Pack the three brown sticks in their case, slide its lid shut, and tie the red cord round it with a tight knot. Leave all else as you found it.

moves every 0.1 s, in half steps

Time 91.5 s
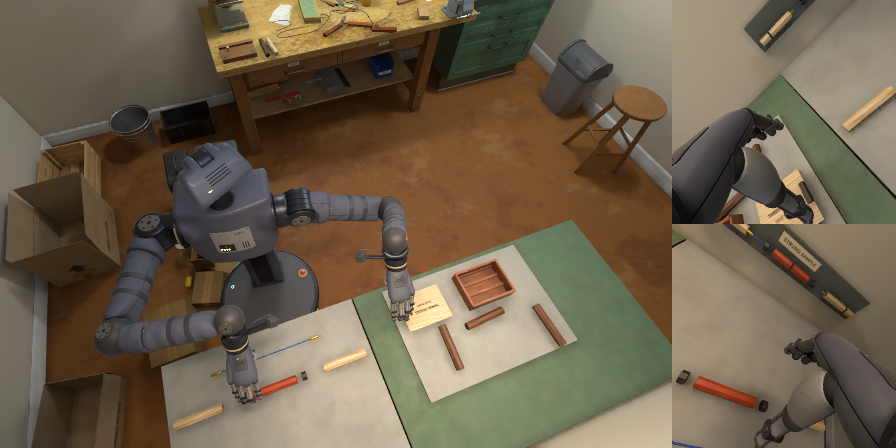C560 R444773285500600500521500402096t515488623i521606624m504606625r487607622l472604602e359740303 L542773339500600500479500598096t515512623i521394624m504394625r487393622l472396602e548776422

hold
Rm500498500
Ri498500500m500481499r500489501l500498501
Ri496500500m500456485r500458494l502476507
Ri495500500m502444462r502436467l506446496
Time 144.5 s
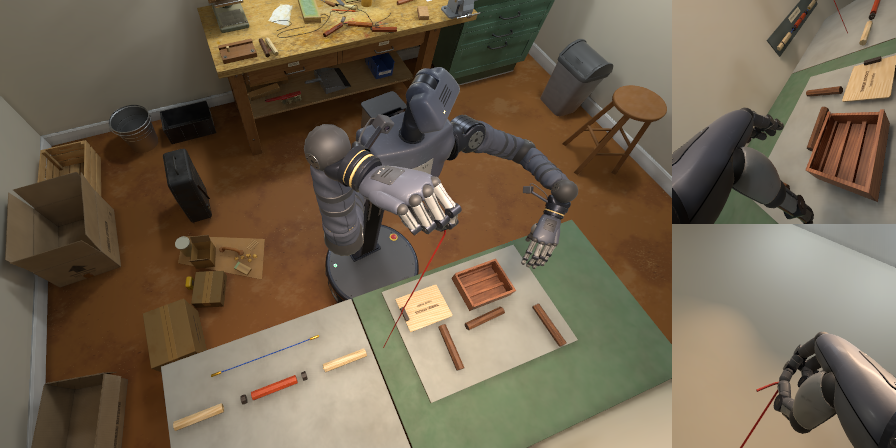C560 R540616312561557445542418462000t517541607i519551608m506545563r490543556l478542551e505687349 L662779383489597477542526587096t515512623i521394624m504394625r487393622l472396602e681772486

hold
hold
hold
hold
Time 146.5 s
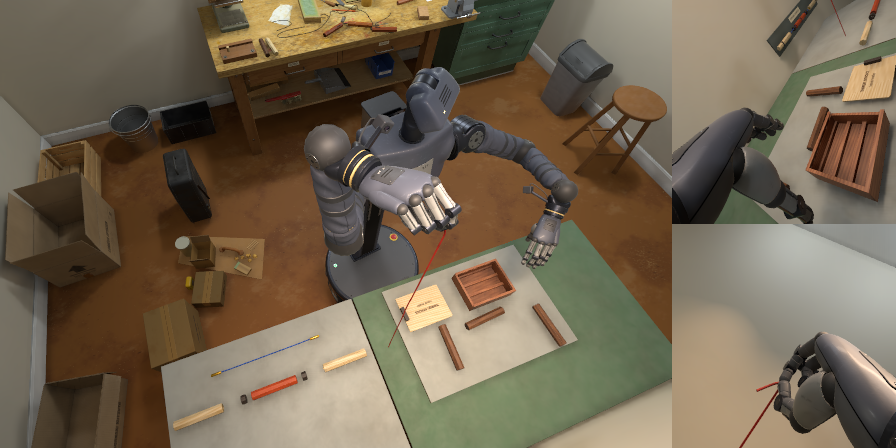C560 R540616312561557445542418462000t517541607i519551608m506545563r490543556l478542551e505687349 L662779383489597477542526587096t515512623i521394624m504394625r487393622l472396602e681772486

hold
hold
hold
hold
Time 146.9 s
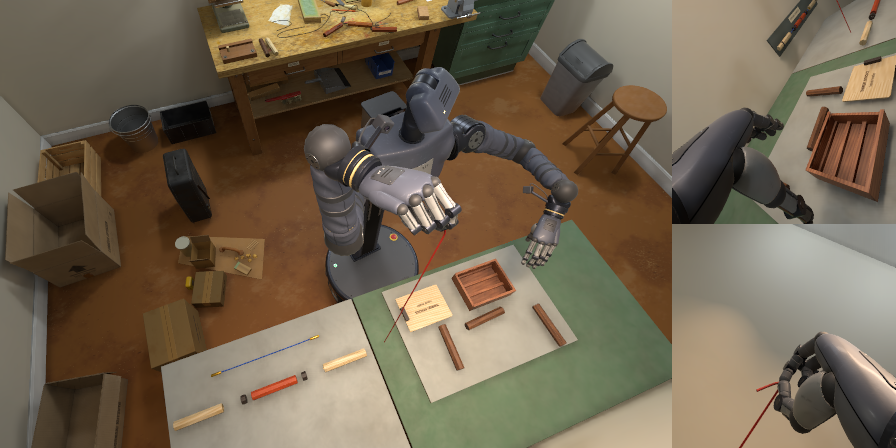C560 R540616312561557445542418462000t517541607i519551608m506545563r490543556l478542551e505687349 L662779383489597477542526587096t515512623i521394624m504394625r487393622l472396602e681772486

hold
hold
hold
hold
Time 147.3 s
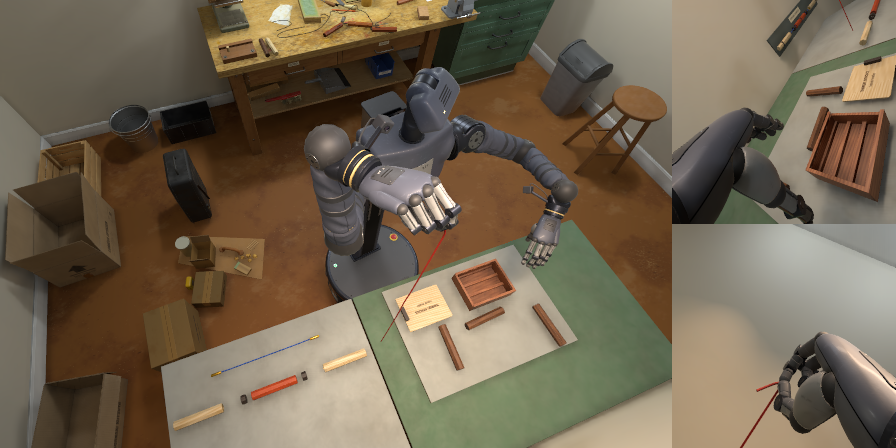C560 R540616312561557445542418462000t517541607i519551608m506545563r490543556l478542551e505687349 L662779383489597477542526587096t515512623i521394624m504394625r487393622l472396602e681772486

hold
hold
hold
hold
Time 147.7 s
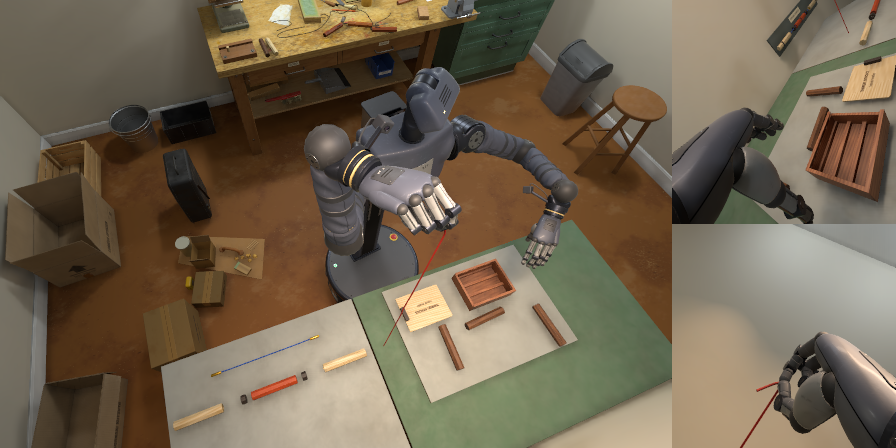C560 R540616312561557445542418462000t517541607i519551608m506545563r490543556l478542551e505687349 L662779383489597477542526587096t515512623i521394624m504394625r487393622l472396602e681772486

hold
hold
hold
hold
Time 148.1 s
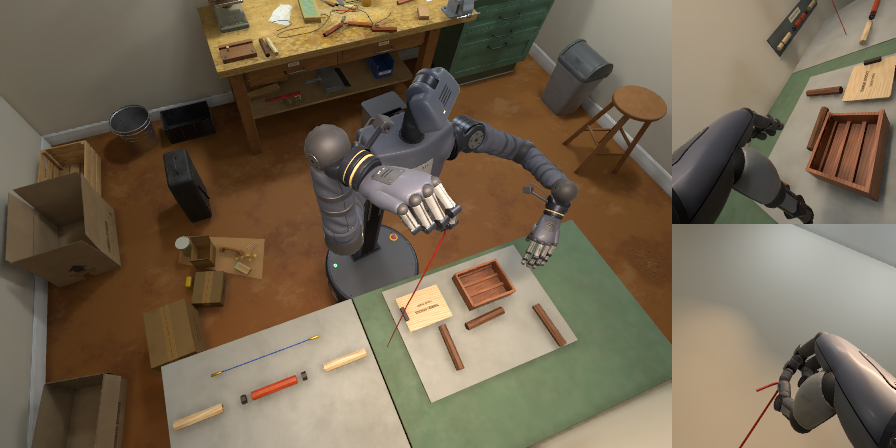C560 R540616312561557445542418462000t517541607i519551608m506545563r490543556l478542551e505687349 L662779383489597477542526587096t515512623i521394624m504394625r487393622l472396602e681772486

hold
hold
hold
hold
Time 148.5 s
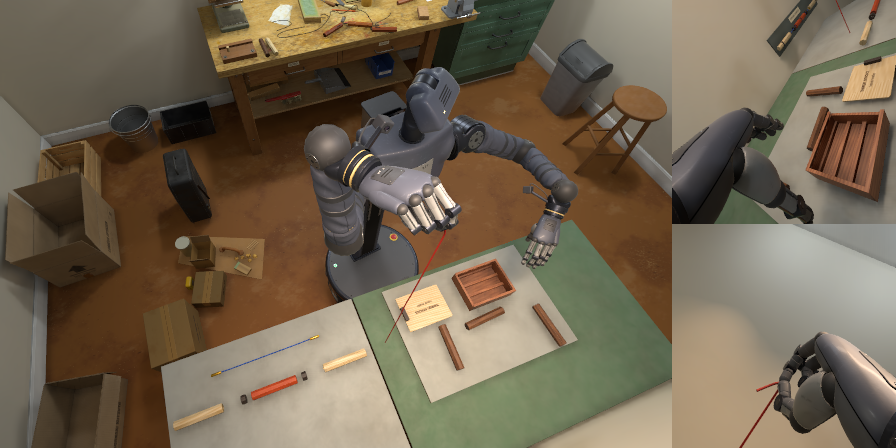C560 R540616312561557445542418462000t517541607i519551608m506545563r490543556l478542551e505687349 L662779383489597477542526587096t515512623i521394624m504394625r487393622l472396602e681772486

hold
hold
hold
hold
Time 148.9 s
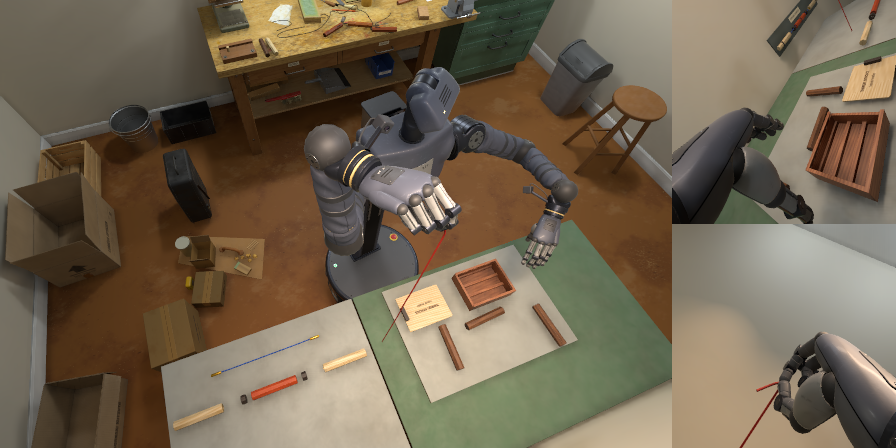C560 R540616312561557445542418462000t517541607i519551608m506545563r490543556l478542551e505687349 L662779383489597477542526587096t515512623i521394624m504394625r487393622l472396602e681772486

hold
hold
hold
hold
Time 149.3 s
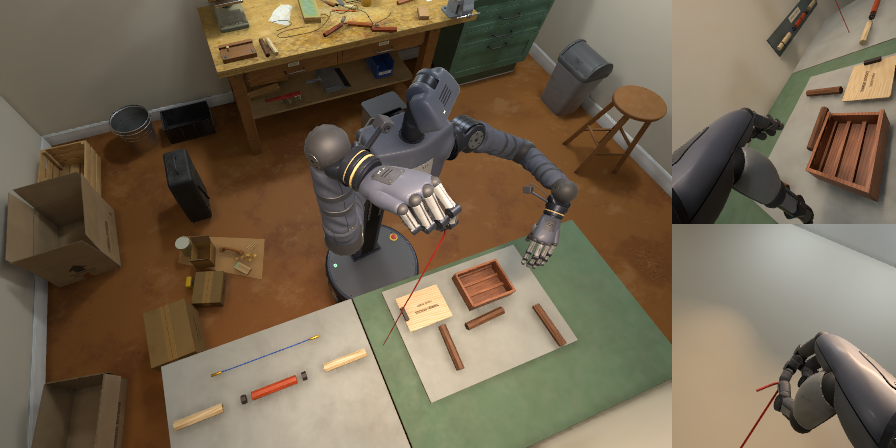C560 R540616312561557445542418462000t517541607i519551608m506545563r490543556l478542551e505687349 L662779383489597477542526587096t515512623i521394624m504394625r487393622l472396602e681772486

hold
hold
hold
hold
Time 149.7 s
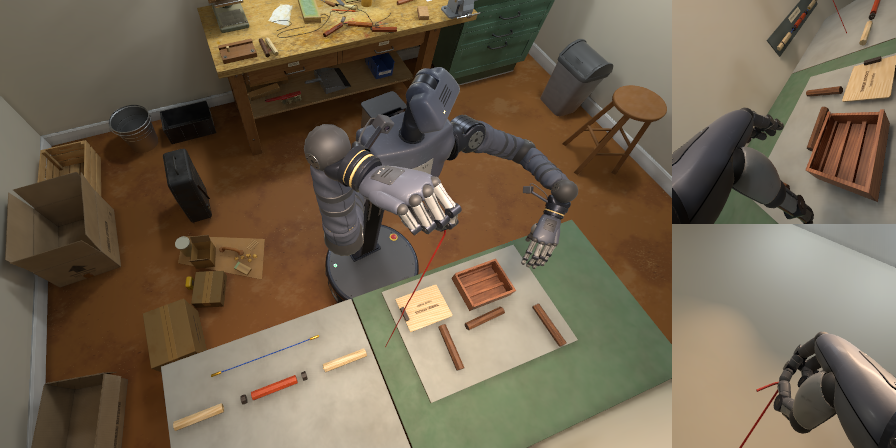C560 R540616312561557445542418462000t517541607i519551608m506545563r490543556l478542551e505687349 L662779383489597477542526587096t515512623i521394624m504394625r487393622l472396602e681772486

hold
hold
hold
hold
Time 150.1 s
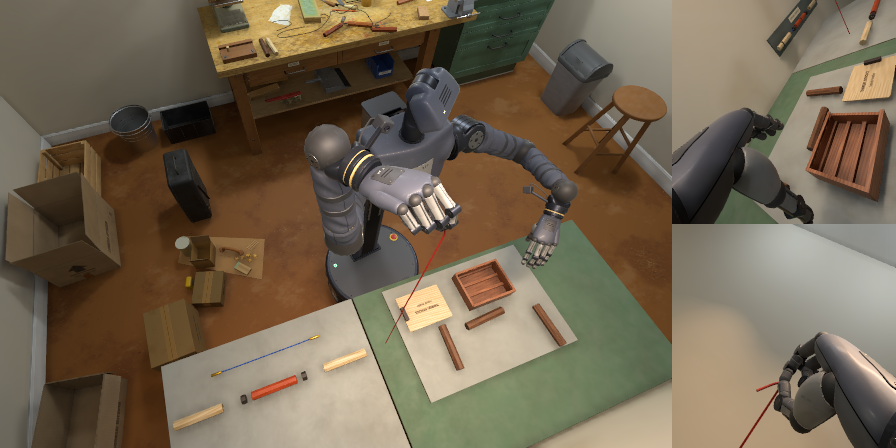C560 R540616312561557445542418462000t517541607i519551608m506545563r490543556l478542551e505687349 L662779383489597477542526587096t515512623i521394624m504394625r487393622l472396602e681772486

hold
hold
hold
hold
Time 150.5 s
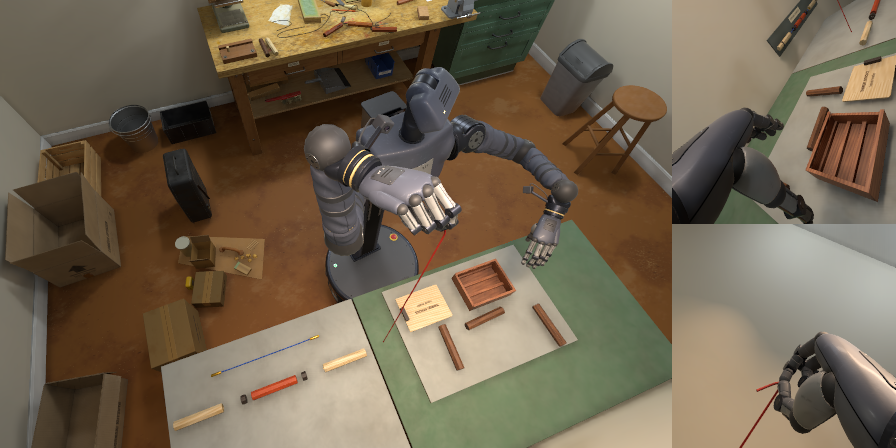C560 R540616312561557445542418462000t517541607i519551608m506545563r490543556l478542551e505687349 L662779383489597477542526587096t515512623i521394624m504394625r487393622l472396602e681772486

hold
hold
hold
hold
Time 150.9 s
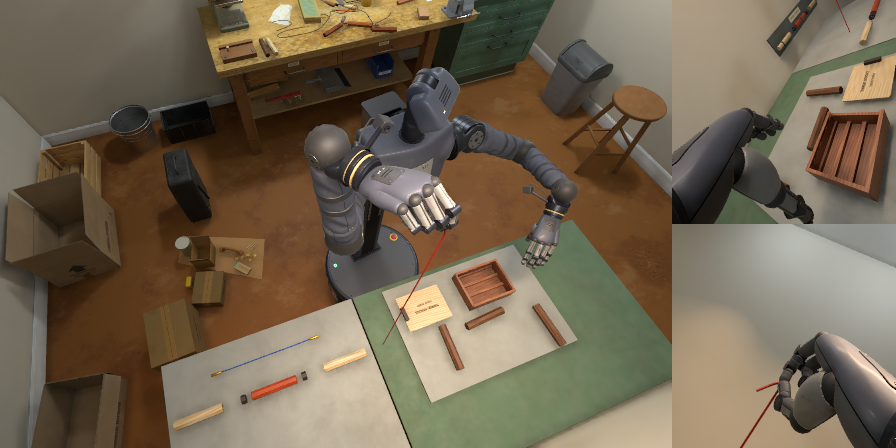C560 R540616312561557445542418462000t517541607i519551608m506545563r490543556l478542551e505687349 L662779383489597477542526587096t515512623i521394624m504394625r487393622l472396602e681772486

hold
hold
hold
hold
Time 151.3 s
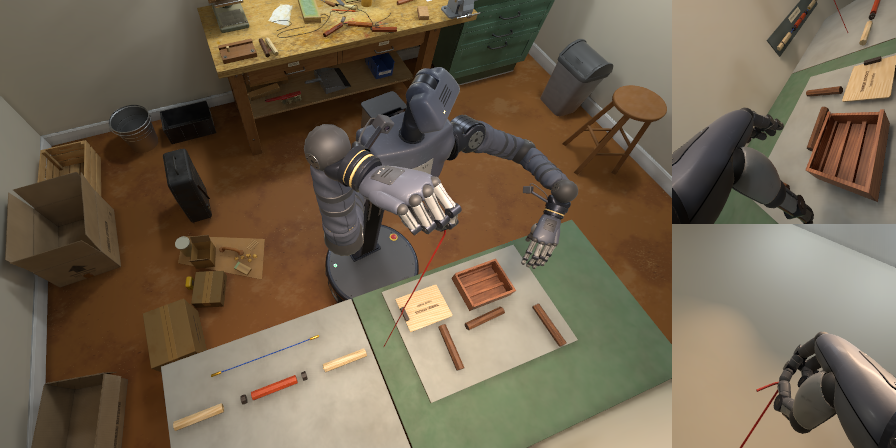C560 R540616312561557445542418462000t517541607i519551608m506545563r490543556l478542551e505687349 L662779383489597477542526587096t515512623i521394624m504394625r487393622l472396602e681772486

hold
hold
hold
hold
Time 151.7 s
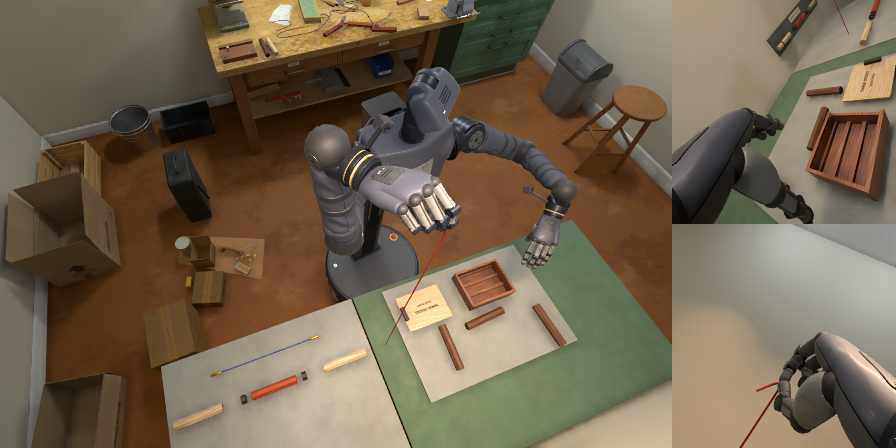C560 R540616312561557445542418462000t517541607i519551608m506545563r490543556l478542551e505687349 L662779383489597477542526587096t515512623i521394624m504394625r487393622l472396602e681772486

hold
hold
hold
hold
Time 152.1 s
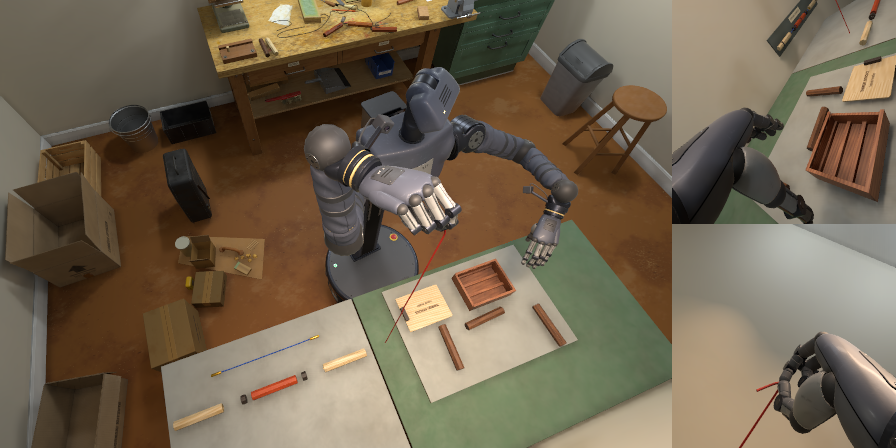C560 R540616312561557445542418462000t517541607i519551608m506545563r490543556l478542551e505687349 L662779383489597477542526587096t515512623i521394624m504394625r487393622l472396602e681772486

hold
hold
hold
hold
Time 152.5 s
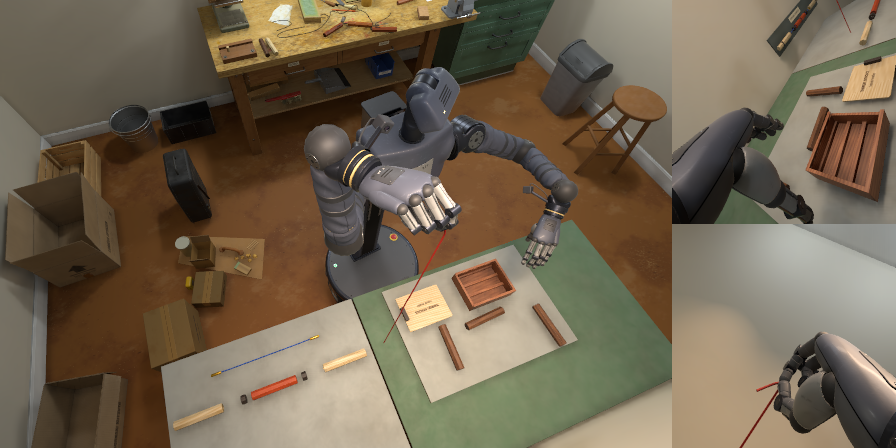C560 R540616312561557445542418462000t517541607i519551608m506545563r490543556l478542551e505687349 L662779383489597477542526587096t515512623i521394624m504394625r487393622l472396602e681772486

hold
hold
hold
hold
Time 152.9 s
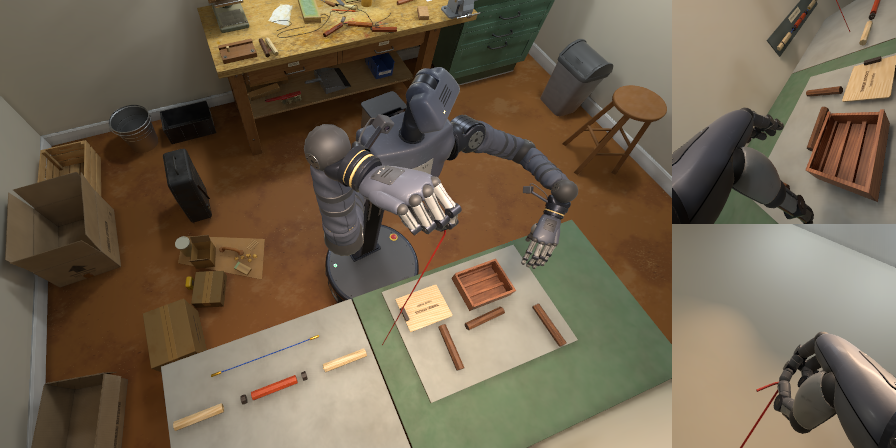C560 R540616312561557445542418462000t517541607i519551608m506545563r490543556l478542551e505687349 L662779383489597477542526587096t515512623i521394624m504394625r487393622l472396602e681772486

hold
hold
L513516478504512496500t500498501i500502501m500502500r500503500l500502501
L526532455510524492500t500490501i500510501m500511500r500511500l500508504
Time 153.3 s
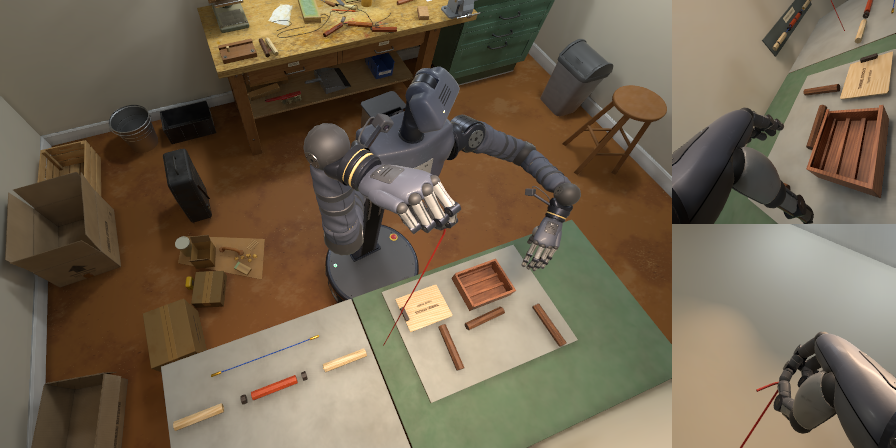C560 R539616313561557444542418462000t517541607i519551608m506545563r490543556l478542551e505687349 L664781380490597479547523585096t515511623i521395625m504395625r488395622l472397603e681772483

L530538445512530490500t500489501i500511501m500512500r500512500l500508504
L530538445510530488500t500487500i500513500m500512500r500512500
L530536447510530488500t500488500i500511500m500512500r500512500l501505503
L528534447510528490500t500487500i500512500m500512500r500512500l501512503
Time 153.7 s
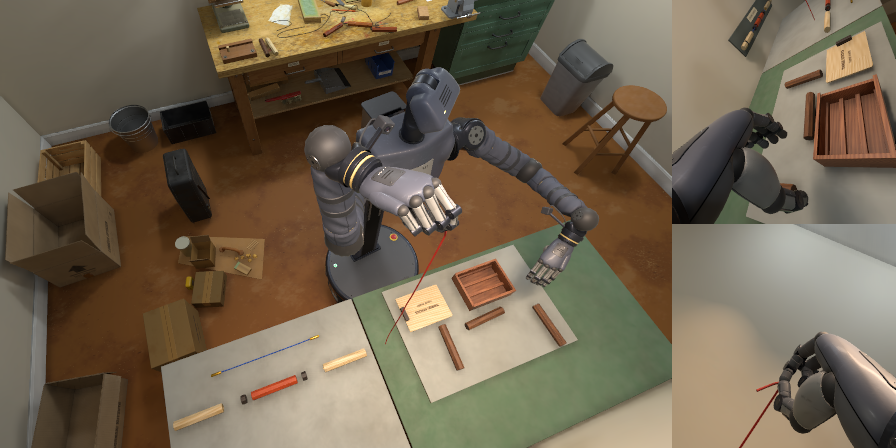C560 R540616312560557445542418462000t517541607i519551608m506545563r490543556l478542551e505687349 L670788370494599488565513575073t515497624i521410625m504409625r488409622l472404607e682773464

L528536447510528490500t500486500i500512500m500512500r500512500l501517503
L530538447510528488500t500488500i500511500m500512500r500511500l500512501
L530538447510528488500i500503500m500502500r500505500
L528538447510530488500t500501500i500502500m500502500r500502500l499496499
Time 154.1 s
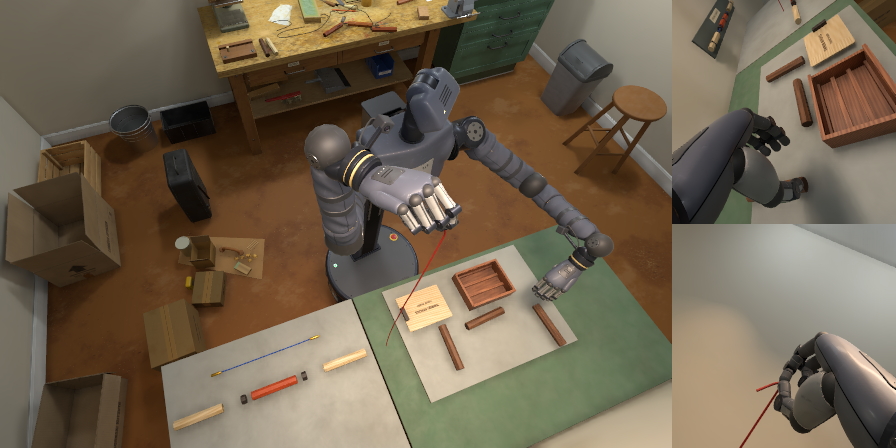C560 R540616312560557444542418462000t517541607i519551608m506545563r490543556l478542551e505687349 L678798357501600498582501557045t515482624i521422626m504422625r488422622l473420609e679770445

L528538449510530488500t500499500i500503500m500502500r500502500l500502500
L528542451510528488500t501485497i500511498m500507499
L523558459508522490500t500498500i500502500m500503500l500502500
L517568469506516494500t500491498i500505499m500503499l500502500
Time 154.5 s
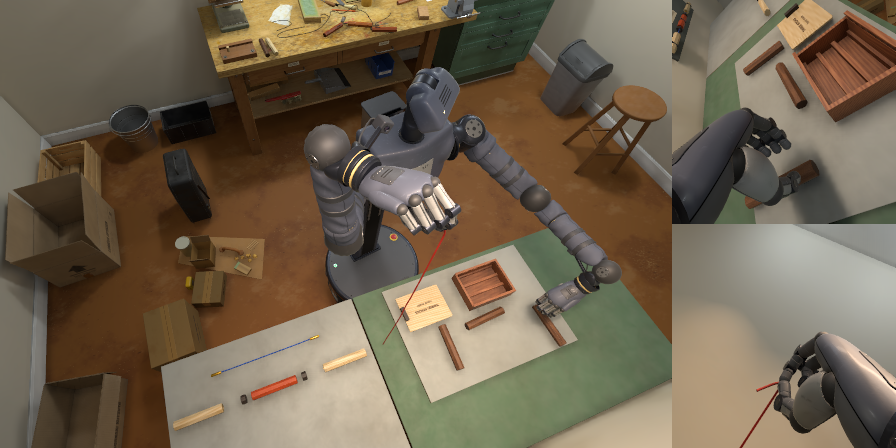C560 R539616312561557444542418462000t517541607i519551608m506545563r490543556l478542551e505687349 L683809348508600504591491540034t516476623i521428625m504426625r488424622l473421609e673762425

L511546484502510496500t499507501i500496501m500499500l500501500
hold
hold
L500500504
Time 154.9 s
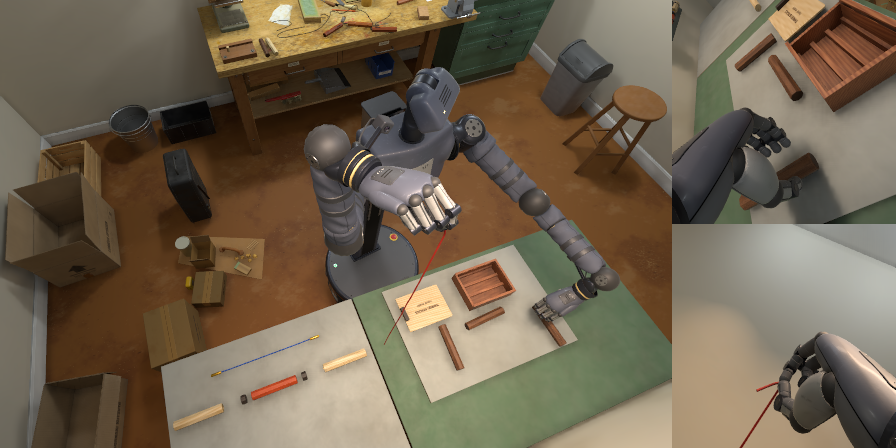C560 R540616312561557445542418462000t517541607i519551608m506545563r490543556l478542551e505687349 L684812346510599504592490537040t515480624i521426625m504425625r488424622l473423609e669760420

hold
hold
hold
hold
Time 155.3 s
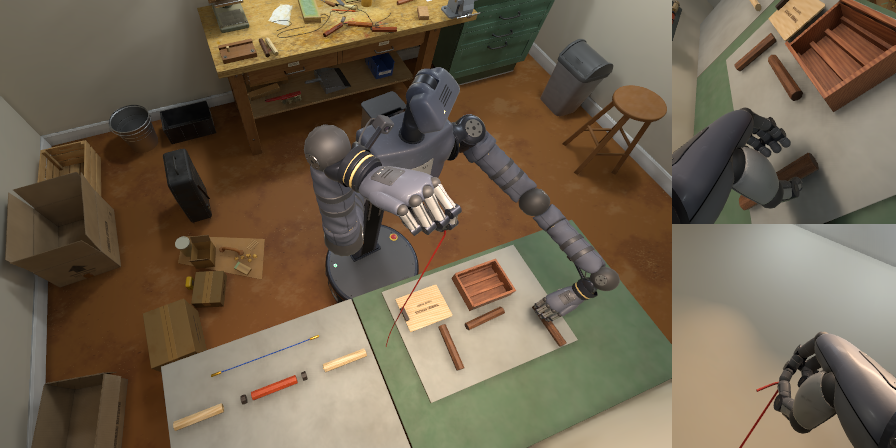C560 R540616312561557445542418462000t517541607i519551608m506545563r490543556l478542551e505687349 L684812346510599504592490537041t515481624i521426625m504425625r488424622l473423609e669760420

hold
hold
hold
hold
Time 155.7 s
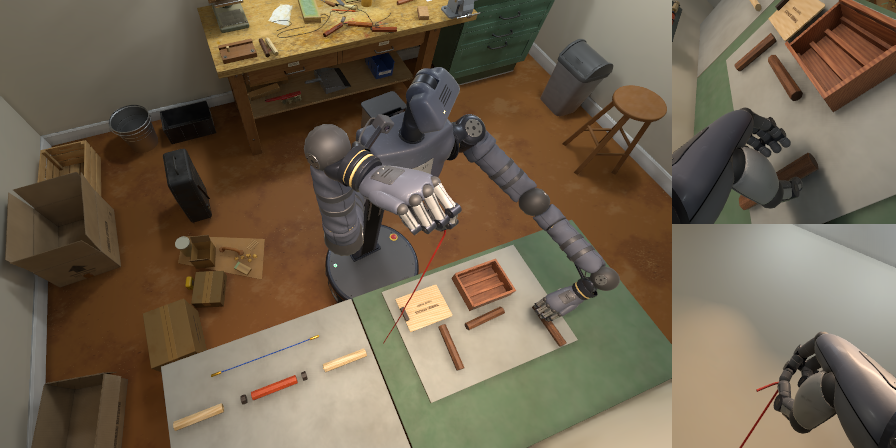C560 R540616312561557445542418462000t517541607i519551608m506545563r490543556l478542551e505687349 L684812346510599504592490537041t515481624i521426625m504425625r488424622l473423609e669760420

hold
hold
hold
hold
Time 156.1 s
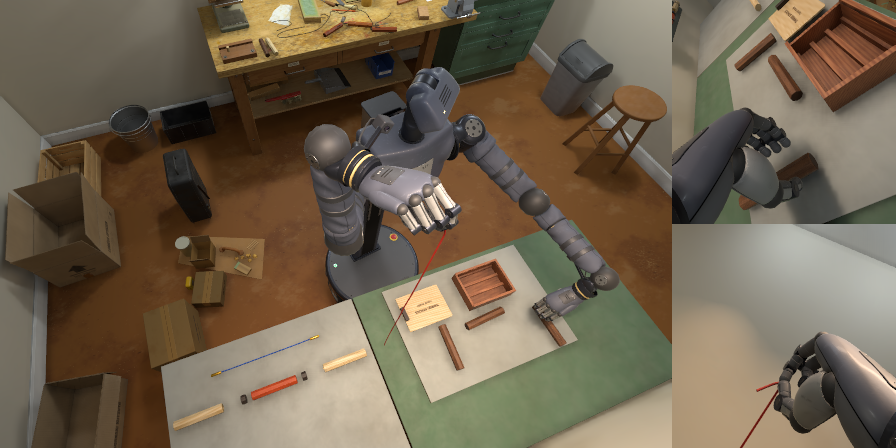C560 R540616312561557445542418462000t517541607i519551608m506545563r490543556l478542551e505687349 L684812346510599504592490537041t515481624i521426625m504425625r488424622l473423609e669760420

hold
hold
hold
hold
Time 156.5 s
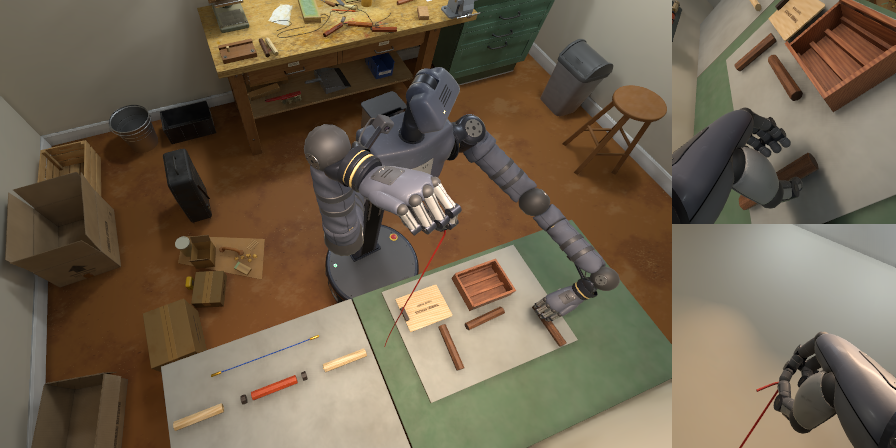C560 R540616312561557445542418462000t517541607i519551608m506545563r490543556l478542551e505687349 L684812346510599504592490537041t515481624i521426625m504425625r488424622l473423609e669760420

hold
L500500500
hold
hold
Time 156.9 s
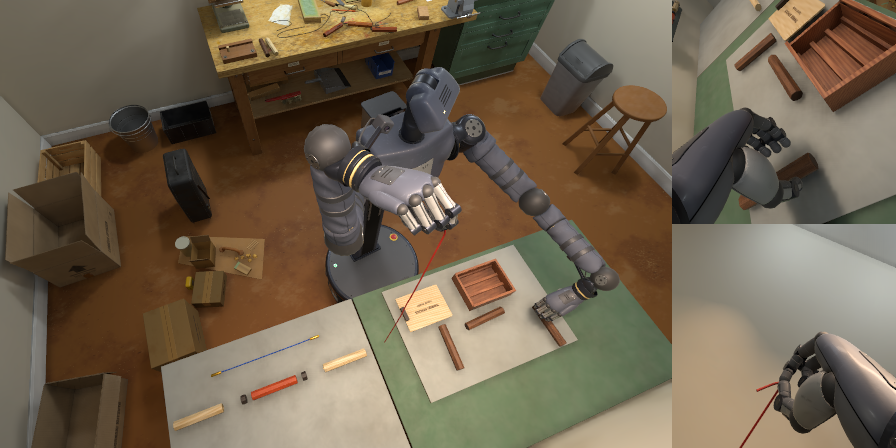C560 R540616312561557445542418462000t517541607i519551608m506545563r490543556l478542551e505687349 L684812346510599504592490537041t515481624i521426625m504425625r488424622l473423609e669760420

hold
hold
hold
hold
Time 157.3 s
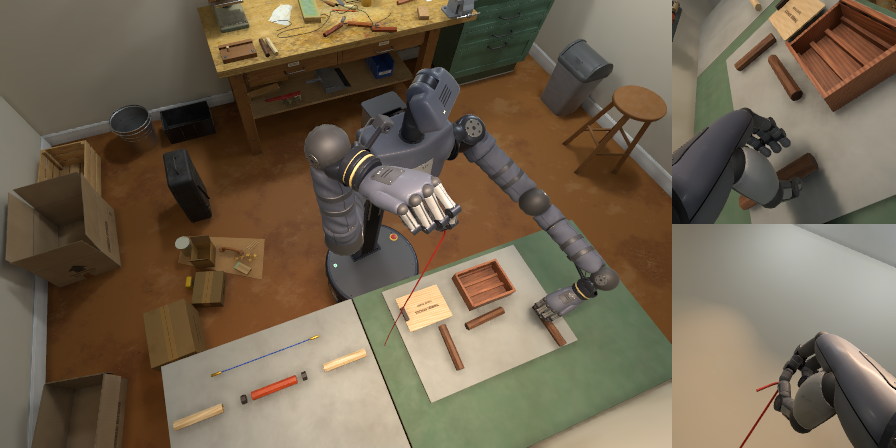C560 R540616312561557445542418462000t517541607i519551608m506545563r490543556l478542551e505687349 L684812346510599504592490537041t515481624i521426625m504425625r488424622l473423609e669760420

hold
hold
hold
hold
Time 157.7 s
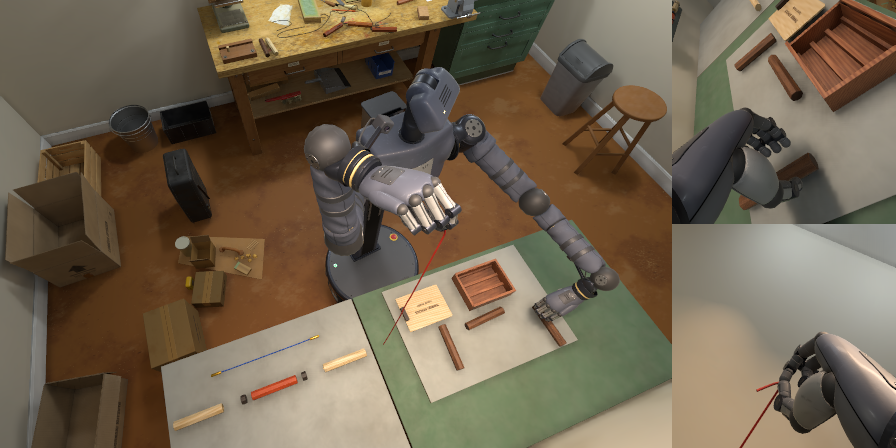C560 R540616312561557445542418462000t517541607i519551608m506545563r490543556l478542551e505687349 L684812346510599504592490537041t515481624i521426625m504425625r488424622l473423609e669760420

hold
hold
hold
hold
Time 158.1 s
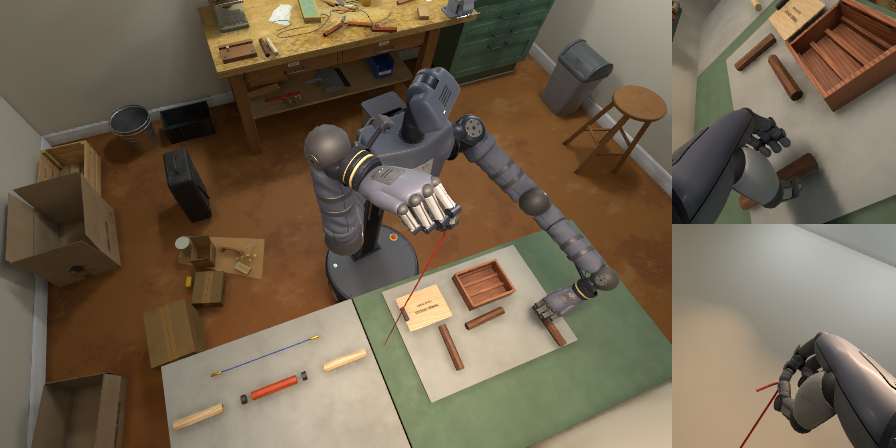C560 R540616312561557445542418462000t517541607i519551608m506545563r490543556l478542551e505687349 L684812346510599504592490537041t515481624i521426625m504425625r488424622l473423609e669760420

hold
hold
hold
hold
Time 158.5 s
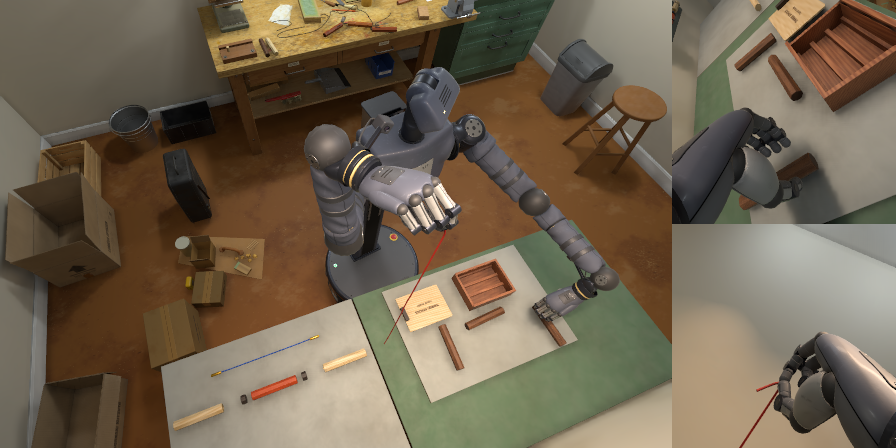C560 R540616312561557445542418462000t517541607i519551608m506545563r490543556l478542551e505687349 L684812346510599504592490537041t515481624i521426625m504425625r488424622l473423609e669760420

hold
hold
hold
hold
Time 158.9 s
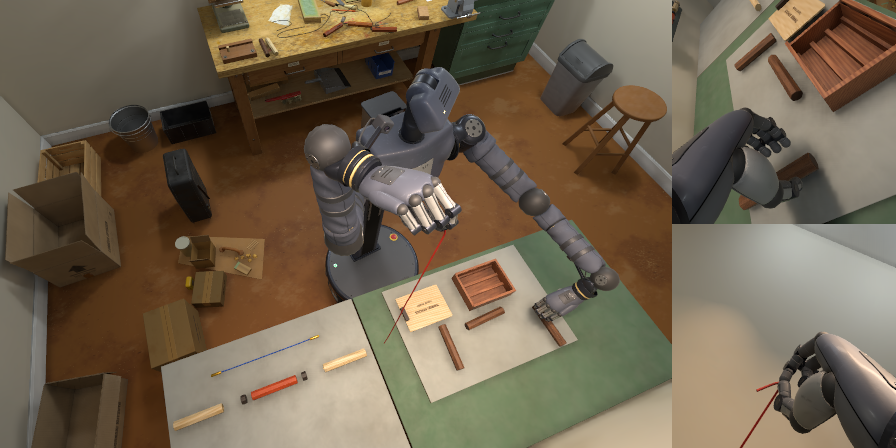C560 R540616312561557445542418462000t517541607i519551608m506545563r490543556l478542551e505687349 L684812346510599504592490537041t515481624i521426625m504425625r488424622l473423609e669760420

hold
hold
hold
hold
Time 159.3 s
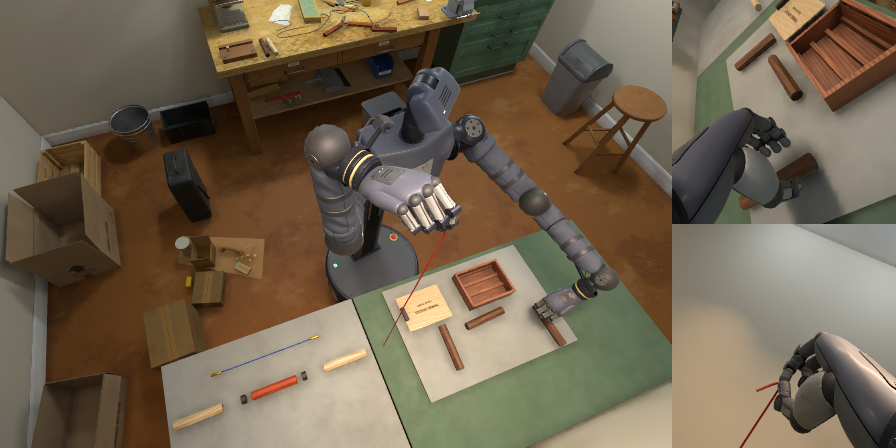C560 R540616312561557445542418462000t517541607i519551608m506545563r490543556l478542551e505687349 L684812346510599504592490537041t515481624i521426625m504425625r488424622l473423609e669760420

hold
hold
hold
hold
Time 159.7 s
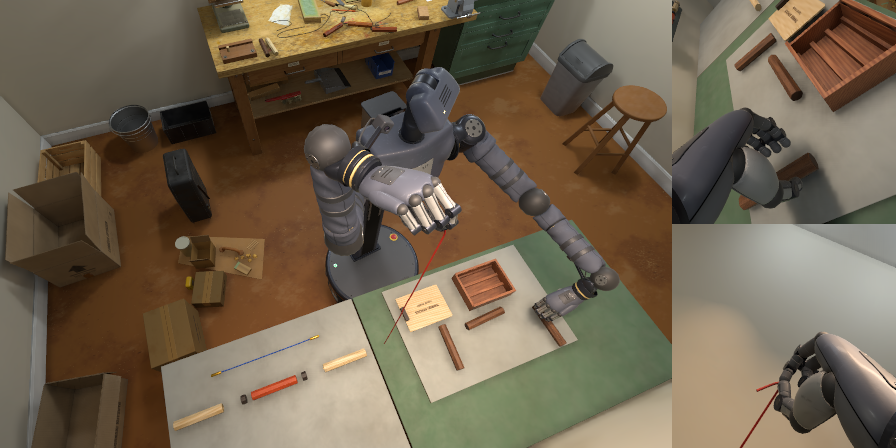C560 R540616312561557445542418462000t517541607i519551608m506545563r490543556l478542551e505687349 L684812346510599504592490537041t515481624i521426625m504425625r488424622l473423609e669760420

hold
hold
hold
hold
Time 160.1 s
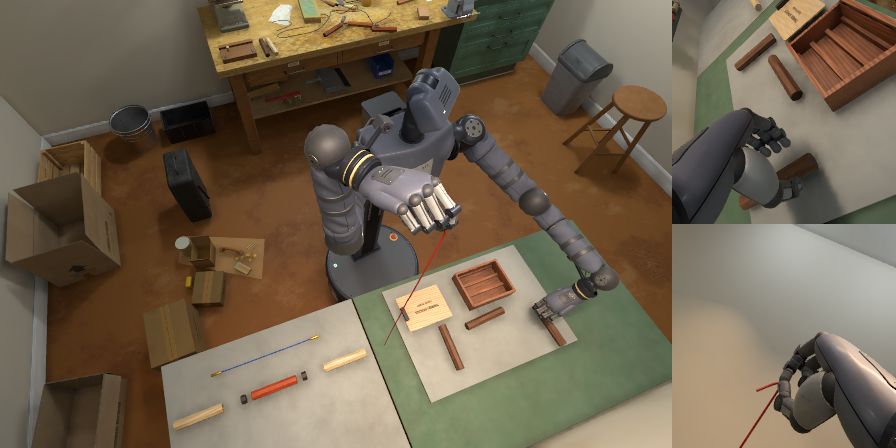C560 R540616312561557445542418462000t517541607i519551608m506545563r490543556l478542551e505687349 L684812346510599504592490537041t515481624i521426625m504425625r488424622l473423609e669760420

L500520502
L500542504
L500550504502502500500
L500542502
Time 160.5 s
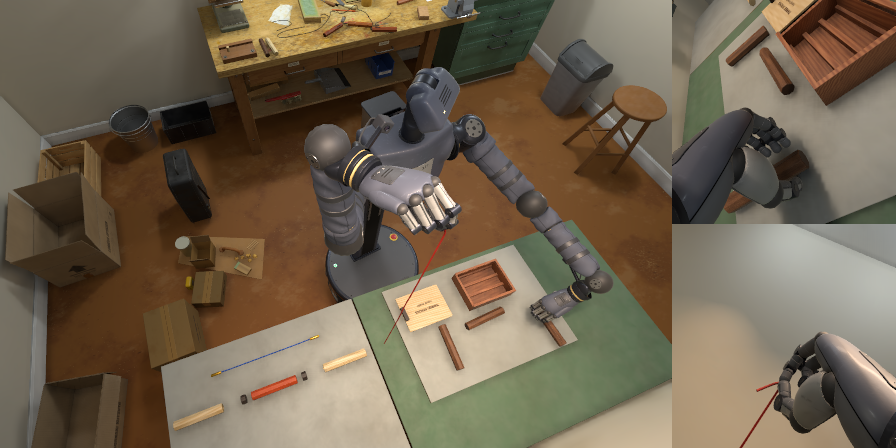C560 R540616312561557445542418462000t517541607i519551608m506545563r490543556l478542551e505687349 L684821347509599504593490537041t515481624i521426625m504425625r488424622l473423609e668762419

L500532500
L500526500
hold
L500504500
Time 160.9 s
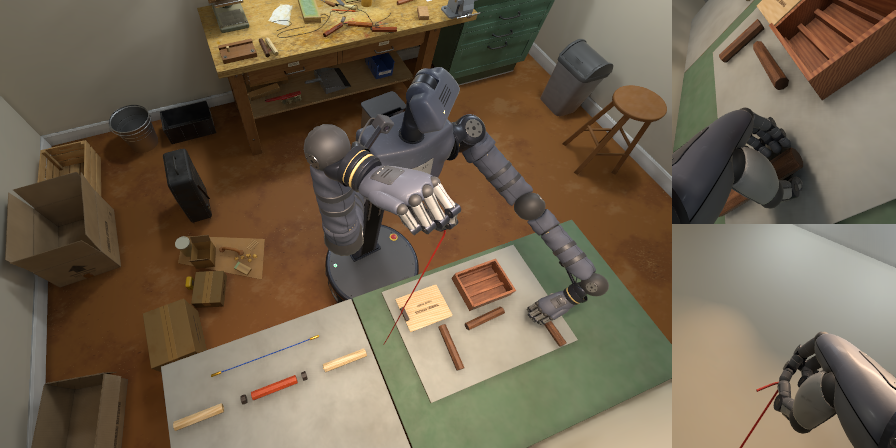C560 R539616312561557445542418462000t517541607i519551608m506545563r490543556l478542551e505687349 L684825347510599504593489536041t515481624i521426625m504425625r488424622l473423609e666762417

Li500499500
Lt500492500i500509500m500508500r500509500l500507500
Lt501497500i500502500m500500501r500506500l500506500
Lt501485497i500508498m500503499r500506500l500506500
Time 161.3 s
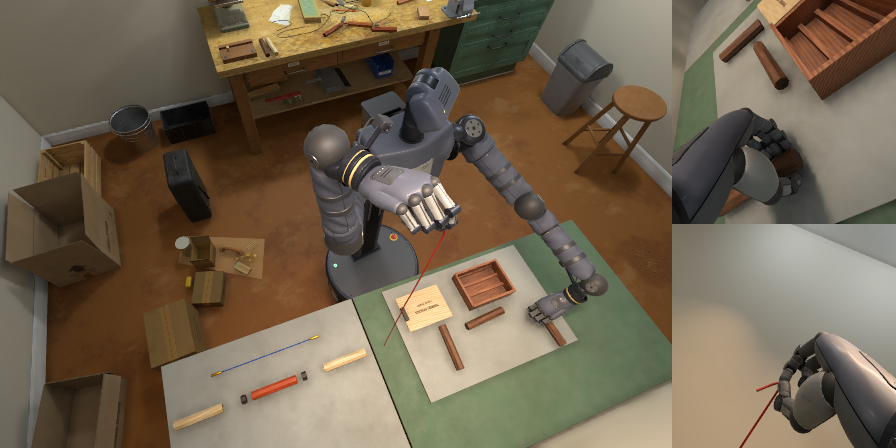C560 R539616312561557445542418462000t517541607i519551608m506545563r490543556l478542551e505687349 L684825347510599504593490536032t515477624i521430626m504430625r488430622l472428610e665762417

Lt503473492i499515496m500506498r500504500l500505500
Lt504464486i499520494m500511497r500504500
Lt503471488r500506498
Lt503471488i500521494m500509498r500507498l500502500
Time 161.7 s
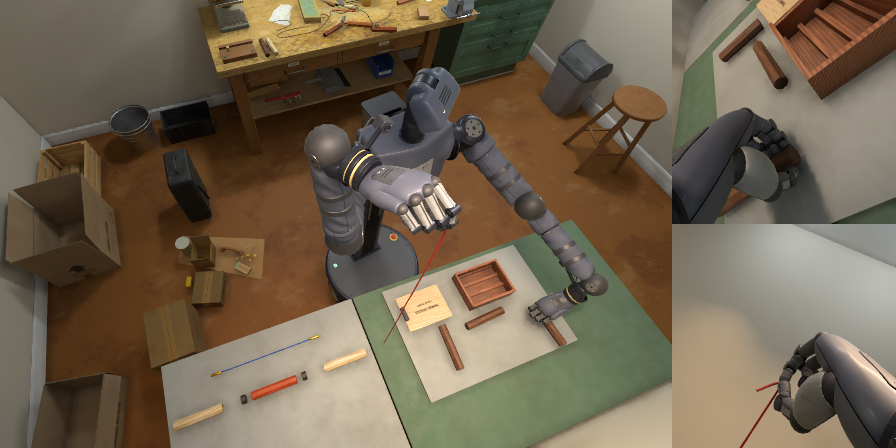C560 R540616312561557445542418462000t517541607i519551608m506545563r490543556l478542551e505687349 L684825347510599504592489537021t516468623i520432625m504432624r487433622l472432610e666762417

Li500522493l500502500
Lt503471487
Li499521493
hold
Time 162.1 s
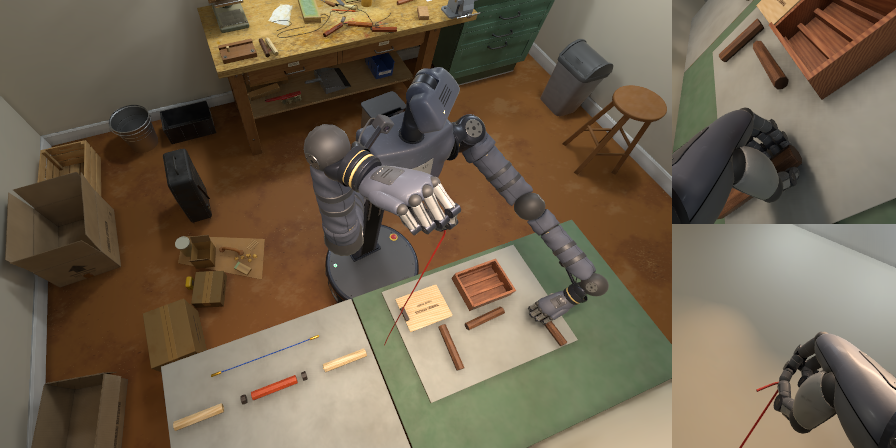C560 R539616312561557445542418462000t517541607i519551608m506545563r490543556l478542551e505687349 L684825347510599504592489537021t516469623i521433625m504433625r487434622l472434610e666762417

hold
hold
L500500498
Lt501471487i499520493
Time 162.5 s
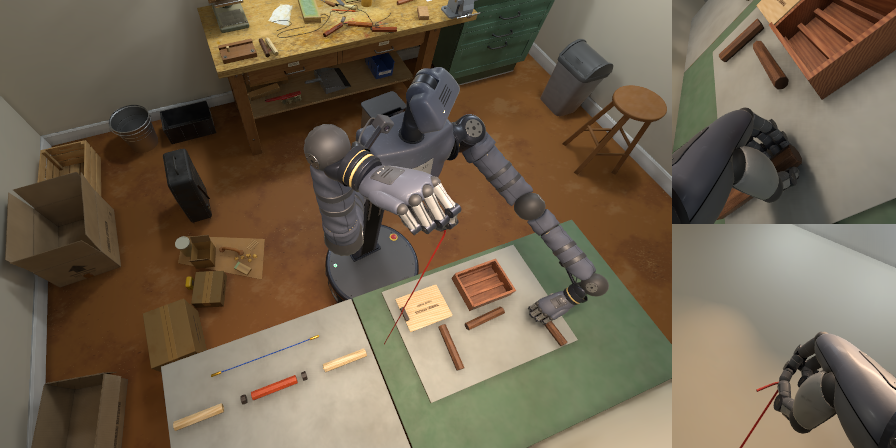C560 R539616312561557445542418462000t517541607i519551608m506545563r490543556l478542551e505687349 L684825347510599504593489536021t516469623i521432625m504433625r487434622l472434610e665762417

L500502498
Lt501472488m501507497
hold
L500494498
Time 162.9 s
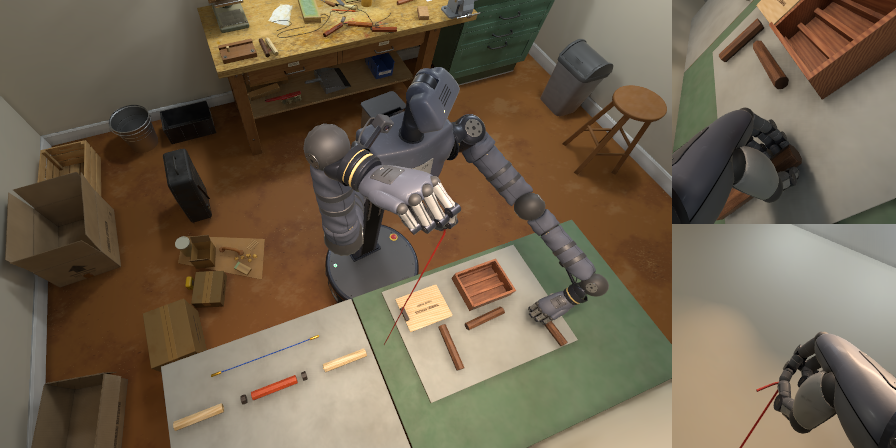C560 R539616312561557445542418462000t517541607i519551608m506545563r490543556l478542551e505687349 L684825347510599504593489536021t516469623i520432625m504433625r487434622l472434610e665762416

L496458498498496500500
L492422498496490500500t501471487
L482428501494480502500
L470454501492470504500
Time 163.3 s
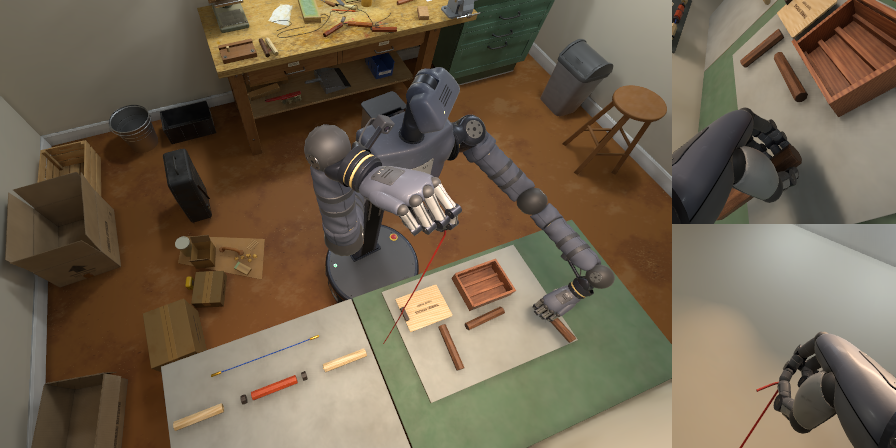C560 R540616312561557445542418462000t517541607i519551608m506545563r490543556l478542551e505687349 L681812346509600502588491547021t516469623i520432625m504433625r487434622l472434610e670764424

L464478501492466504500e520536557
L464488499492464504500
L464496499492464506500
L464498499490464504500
